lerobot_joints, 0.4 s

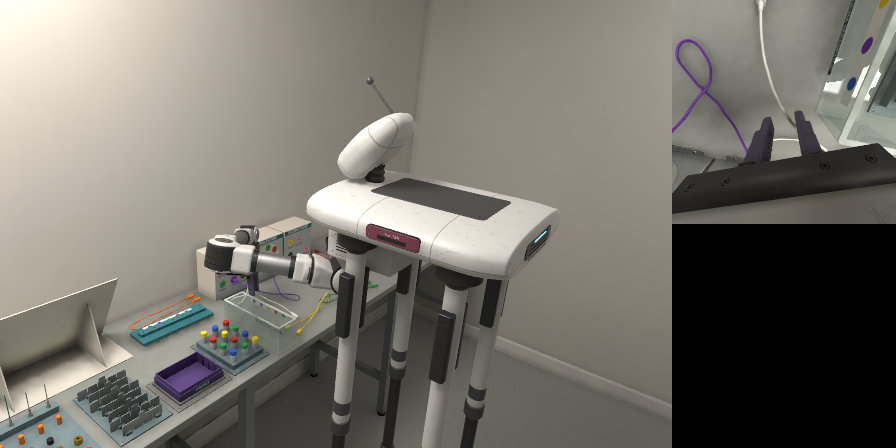R joints -46 99 101 108 79 78 -84, 695 -64 85, -9 -3 -100, -41 91 1, 29. Torso joints 673. Base. Camera -475 1049 966, 55 -76 -35, -80 -60 6
{"j1.pos": -46.0, "j2.pos": 99.1, "j3.pos": 100.6, "j4.pos": 108.3, "j5.pos": 79.0, "j6.pos": 78.2, "j7.pos": -84.1, "grip.pos": 27, "t1.pos": 672.9, "forward.pos": 0.0, "left.pos": 0.0, "turn_left.pos": 0.0}

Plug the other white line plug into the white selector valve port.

{"j1.pos": -46.8, "j2.pos": 101.0, "j3.pos": 96.9, "j4.pos": 109.1, "j5.pos": 74.7, "j6.pos": 80.9, "j7.pos": -84.2, "grip.pos": 27, "t1.pos": 673.0, "forward.pos": 0.0, "left.pos": 0.0, "turn_left.pos": 0.0}
